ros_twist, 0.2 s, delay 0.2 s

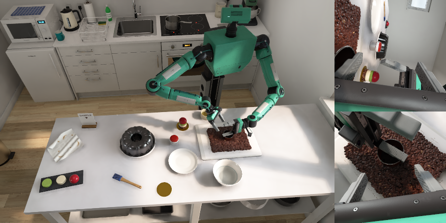R 469 -216 117, 45 43 -78, 68 -74 -1, 92. L 526 -208 124, 2 -100 -7, -1 -7 100, 104. Base. Camera 1437 -870 1443, -66 18 -73, 29 96 -2

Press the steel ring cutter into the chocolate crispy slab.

right_twist: {linear: {x: 0.002, y: -0.001, z: -0.001}, angular: {x: 0.00, y: 0.00, z: 0.00}}
right_gripper: {position: 0.092}
left_twist: {linear: {x: 0.002, y: -0.002, z: 0.031}, angular: {x: 0.00, y: 0.00, z: 0.00}}
left_gripper: {position: 0.108}
cmd_vel: {linear: {x: 0.000, y: 0.000}, angular: {z: 0.00}}
